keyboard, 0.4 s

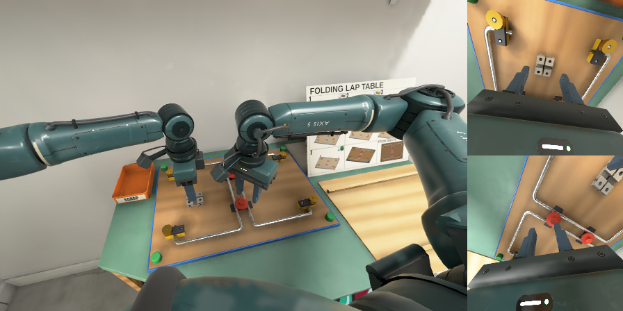R 36 374 279, 0 100 -1, -83 1 56, 36. L -118 398 320, 1 100 0, -20 0 98, 62. Base. Head -19 41. Camera 473, 0 66 75, 100 0 0

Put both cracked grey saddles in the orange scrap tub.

R> d43 r6 w14 q36 L> d1 s1 q2
